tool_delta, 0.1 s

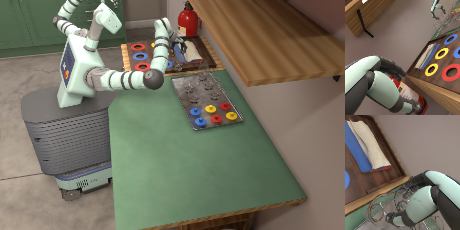R 25 786 1422, 0 100 0, 84 0 55, 41, tips 13 12 104, 18 65 105, 3 66 105. L -393 721 1888, 41 91 -9, -88 42 20, 52, tips 13 -7 105, 18 -71 106, 4 -72 106. Base. Camera 943, 0 65 76, 100 0 0

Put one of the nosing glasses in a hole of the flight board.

R545503497500500500485t501515498i499492499m500494499 L500500500500500500501t500500500i500500500m500500500 B500500500
